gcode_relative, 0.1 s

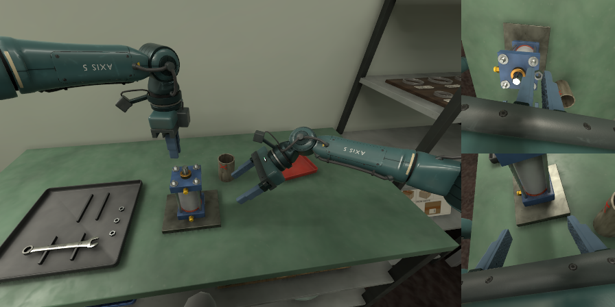R 492 -84 94, -1 77 -64, 100 0 -1, 85. L 532 76 201, -1 2 -100, 99 -14 -1, 13. Base. Camera 115 -12 501, 79 -10 -61, -13 -99 0

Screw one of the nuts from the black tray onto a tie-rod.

T2 G91 G1 X-2.7 Y-11.9 Z-1.6 A0.1 B0.0 C0.7 S9.4
